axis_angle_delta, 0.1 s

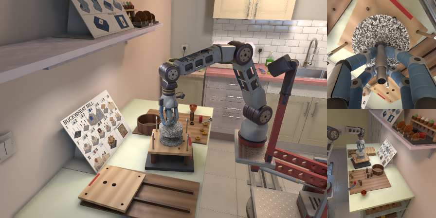R 766 367 215, -1 0 -100, -74 67 0, 9, tips 18 -13 145, 18 12 146, -18 4 145, -18 -5 145. Base. Camera 554 1312 746, 22 -88 -43, -97 -25 1

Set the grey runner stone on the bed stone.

position: 0.0 -0.1 -0.2; rotation: -0.53 0.77 -0.36 0.2; gripper: 0.0; thumb: 0.0 3.2 -2.0; index: 0.0 -4.4 -3.4; middle: 0.0 -4.3 -3.7; ring: 0.0 4.2 -3.5
base: 0.0 0.0 0.0
